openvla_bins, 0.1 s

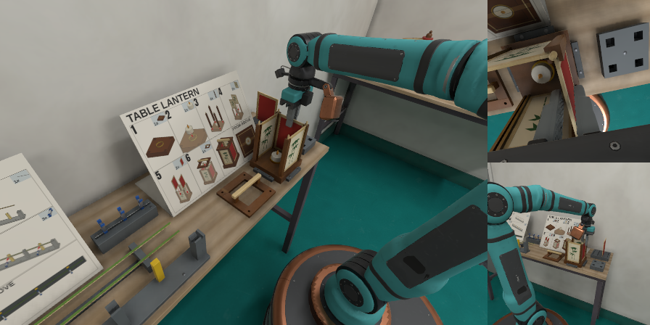R 156 -134 824, -5 75 66, 65 -48 60, 15. Base. Camera 1372, 6 -75 -66

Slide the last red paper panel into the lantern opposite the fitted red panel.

126 115 128 128 128 128 45 128 128 128
